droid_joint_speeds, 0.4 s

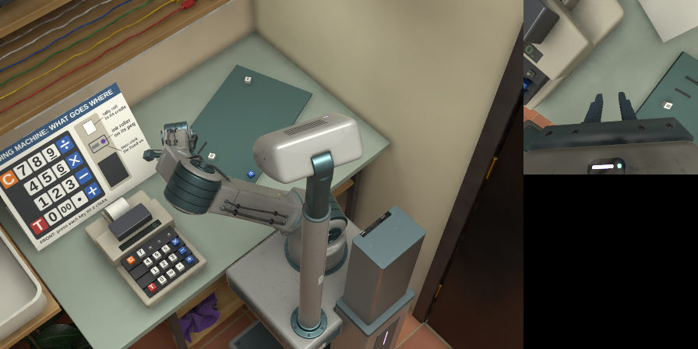R joints -73 45 -69 124 57 53 95, 440 135 87, -1 1 -100, 81 -59 -1, 29. Torso joints 538. Base. Camera -530 623 1674, 45 -35 -82, -65 -76 -3

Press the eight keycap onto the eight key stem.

[0.73, 0.28, 0.06, -0.26, 0.19, 0.15, 0.18, 0.74, 0.000, 0.000, 0.000, 0.000]
